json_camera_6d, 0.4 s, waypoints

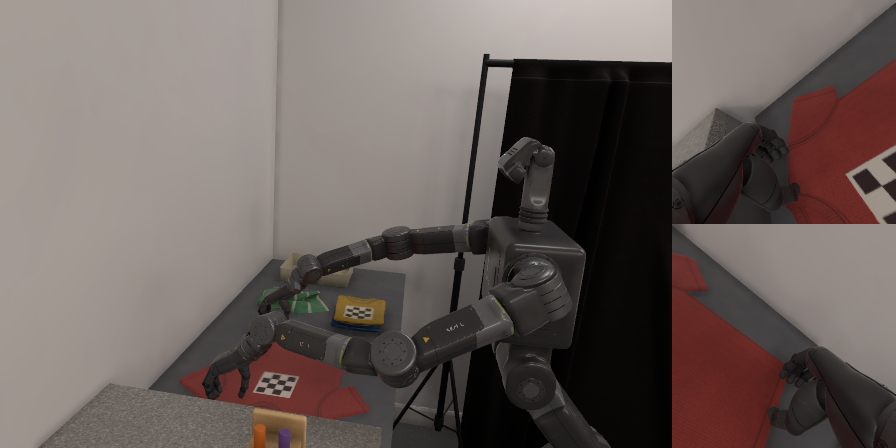R -200 322 1536, -6 96 26, -98 -10 14, 43, tips 15 18 124, 21 76 125, 4 76 125, -12 76 122, -28 79 109. L -264 415 1166, -5 96 26, 98 9 -15, 44, tips 15 -18 124, 21 -76 125, 4 -76 125, -12 -77 122, -28 -79 109. Base. Camera 760, 6 -96 -26
{"right": {"position": [-0.200, 0.322, 1.536], "rotation": [-0.165, 0.244, -0.956, -0.985, -0.098, 0.145], "gripper": 0.043, "thumb": [0.015, 0.018, 0.124], "index": [0.021, 0.076, 0.125], "middle": [0.004, 0.076, 0.125], "ring": [-0.012, 0.076, 0.122], "little": [-0.028, 0.079, 0.109]}, "left": {"position": [-0.264, 0.415, 1.166], "rotation": [0.168, -0.245, 0.955, 0.984, 0.093, -0.149], "gripper": 0.044, "thumb": [0.015, -0.018, 0.124], "index": [0.021, -0.076, 0.125], "middle": [0.004, -0.076, 0.125], "ring": [-0.012, -0.077, 0.122], "little": [-0.028, -0.079, 0.109]}, "base": [0.000, 0.000, 0.000]}

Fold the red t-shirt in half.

{"right": {"position": [-0.204, 0.347, 1.542], "rotation": [-0.165, 0.245, -0.955, -0.984, -0.099, 0.145], "gripper": 0.044, "thumb": [0.015, 0.017, 0.124], "index": [0.021, 0.075, 0.125], "middle": [0.004, 0.076, 0.125], "ring": [-0.012, 0.076, 0.122], "little": [-0.027, 0.079, 0.109]}, "left": {"position": [-0.268, 0.439, 1.171], "rotation": [0.168, -0.245, 0.955, 0.984, 0.096, -0.149], "gripper": 0.044, "thumb": [0.015, -0.017, 0.124], "index": [0.021, -0.075, 0.125], "middle": [0.004, -0.076, 0.125], "ring": [-0.012, -0.077, 0.122], "little": [-0.027, -0.078, 0.109]}, "base": [0.000, 0.000, 0.000]}
